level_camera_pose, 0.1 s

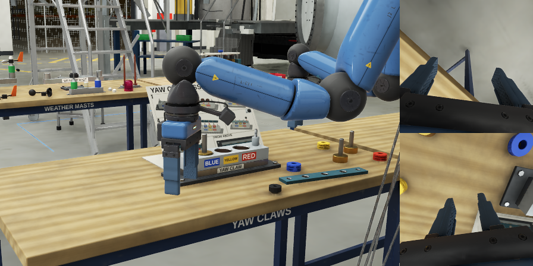R 321 342 1657, 0 100 0, -59 -1 -80, 39. L -32 313 952, 0 100 0, -31 0 -95, 94. Base. Camera 463, 0 22 97, 100 -1 0
R580585664500600500441499420039 L492578488500600500469500405094 B500500500

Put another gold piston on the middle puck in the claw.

R580585664500600500441500420039 L492579487500600500469500405094 B499544454
